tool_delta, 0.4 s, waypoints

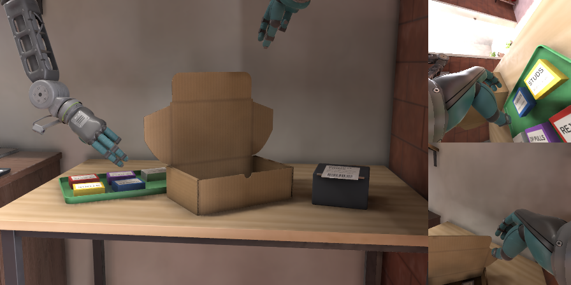R 118 -54 1056, -33 89 30, 2 -32 95, 30, tips 15 24 124, 24 69 125, 6 69 125, -10 40 66. L -238 223 1077, 63 70 34, -47 0 88, 70, tips 15 -4 124, 24 -90 125, 6 -89 125, -10 -40 66. Base. Camera 1095, 0 17 99, 100 0 0

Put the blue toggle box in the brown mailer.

R500500500500500500501t500500499i500500500m500499500r500500500 L521501555501500501501t500500500i501500500m500500500r500500500 B500500500
